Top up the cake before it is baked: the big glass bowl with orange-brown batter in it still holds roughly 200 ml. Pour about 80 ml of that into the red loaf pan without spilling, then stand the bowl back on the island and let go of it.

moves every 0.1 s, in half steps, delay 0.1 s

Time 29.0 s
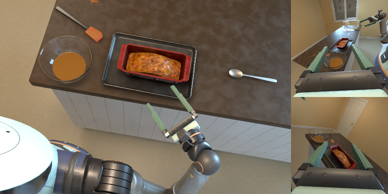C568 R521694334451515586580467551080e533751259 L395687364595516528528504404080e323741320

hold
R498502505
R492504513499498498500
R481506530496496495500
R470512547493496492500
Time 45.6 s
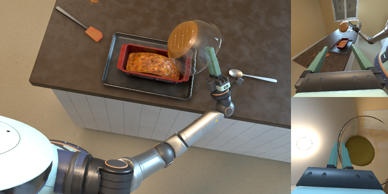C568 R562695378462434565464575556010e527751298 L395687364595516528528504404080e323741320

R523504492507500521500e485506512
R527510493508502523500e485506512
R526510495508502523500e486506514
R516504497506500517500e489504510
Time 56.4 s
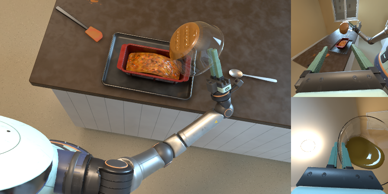C568 R565697377468430564459571557010e526751299 L395687364595516528528504404080e323741320

R520506495507500519500e486506509
R509500497e491502510
R496490499505500502500e494500506
R482482502504500494500e499498504
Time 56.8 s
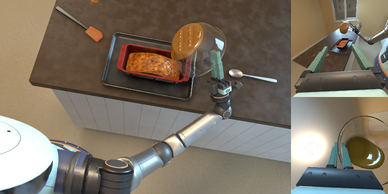C568 R568699376473427563454567558010e525752299 L395687364595516528528504404080e323741320

R473476503502500489500e501498504
R470476504502500487500e501498504
R475480502503500490500e499498504
Re496500508
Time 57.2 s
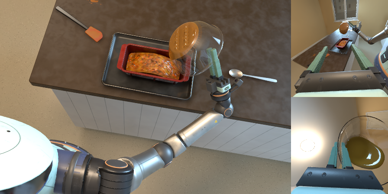C568 R563695377465432564462573556010e526751298 L395687364595516528528504404080e323741320

R504496499505500509500e493502509
R520502495506500517500e489504510
R527508493508500523500e485506512
R527510493509500525500e485506512
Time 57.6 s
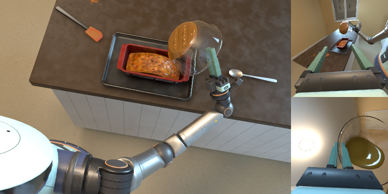C568 R565696377468430564459571557010e525752299 L395687364595516528528504404080e323741320

R520506495507500521500e487504511
R509498497e491502510
R496490499504500501500e496500508
R482482502504500492500e500498506
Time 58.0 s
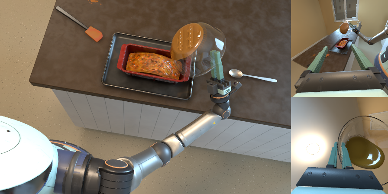C568 R568699376474427563453566558010e525752299 L395687364595516528528504404080e323741320

R472476504502500487500e501498504
R468474505501500485500e503498503
R477480502503500490500e501498504
Re498498505
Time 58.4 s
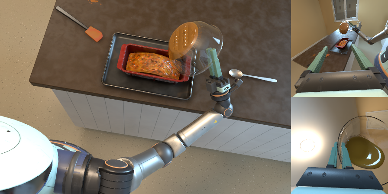C568 R563695377464432564462573556010e526751298 L395687364595516528528504404080e323741320

R504496499505500509500e492502507
R518502496506502517500e489506510
R526508495508502523500e485506512
R528510494509500525500e486504514
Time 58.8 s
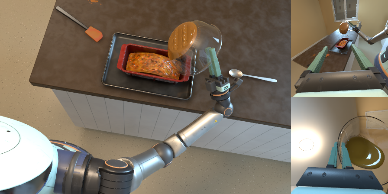C568 R565696377468430564459571557010e525752298 L395687364595516528528504404080e323741320

R521506495507500521500e488504513
R509498497e493504509
R495490498504500501500e496500508
R481482500504500492500e503498508
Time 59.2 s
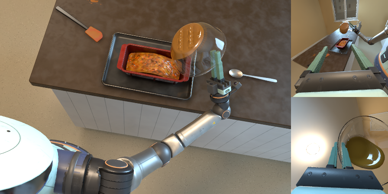C568 R568699376474427563453566558010e524752299 L395687364595516528528504404080e323741320

R472476504502500487500e504496505
R470476504502500487500e504496505
R477480502503500490500e504496505
R490488501e498500507
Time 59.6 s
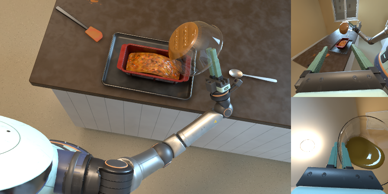C568 R563695377465432564462573557010e526751298 L395687365595516528528504404080e323741319

R504496499505500507500e493502509
R518502496508500516500e489504512
R525508493508500523500e485506512
R528510494509500525500e483506512
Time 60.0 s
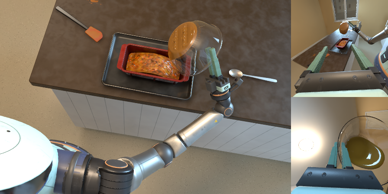C568 R565696377468430563458571557010e525752299 L395687364595516528528504404080e323741320

R521506495507500519500e487504511
Re491502510
R496490499505500502500
R482482502504500494500e499498504
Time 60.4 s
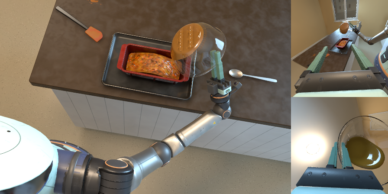C568 R568699376474427563453567558010e524752299 L395687364595516528528504404080e323741320

R472476504502500487500e504496501
R470476504501500485500e504496501
R477480502502500489500e501498504
R487486500e496500508
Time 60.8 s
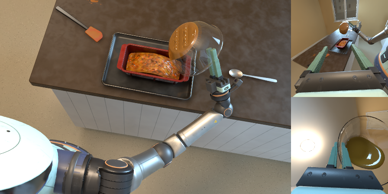C568 R563695377465432564462573556010e526751298 L395687364595516528528504404080e323741320

R504494499505500509500e493502509
R518502496507500519500e487504511
R525508493508502523500e485508512
R527510493508502523500e485506512
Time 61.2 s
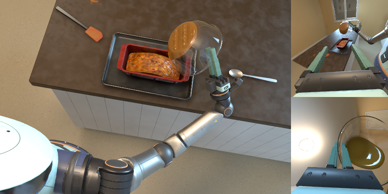C568 R565696377468430564458571557010e525752299 L395687364595516528528504404080e323741320

R523506494507500519500e489504510
R509500497507500513500e494502513
R494490500505500502500e496500508
R480480503502500493500e502498506
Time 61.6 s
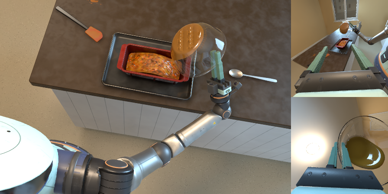C568 R568699376474426563453566558010e524752299 L395687364595516528528504404080e323741320

R473476503502500487500e504496505
R472478504502500487500e504496505
R477480502503500490500e502498506
R487488500e499500509
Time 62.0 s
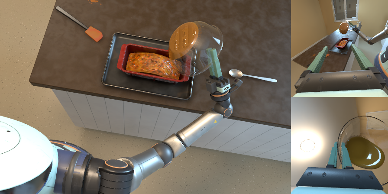C568 R563695377465432564462573556010e526751298 L395687365595516528528504404080e323741320

R504494499506500506500e494500508
R518500496508500516500e489502510
R520504495507500519500e487504511
Re490504508
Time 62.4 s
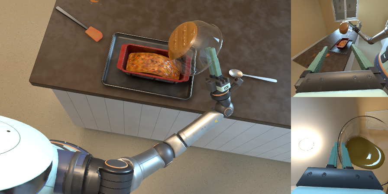C568 R565696377468430564459571557010e525752299 L395687364595516528528504404080e323741320

Re494502506
Re494502508
Re494500508
Re494500508
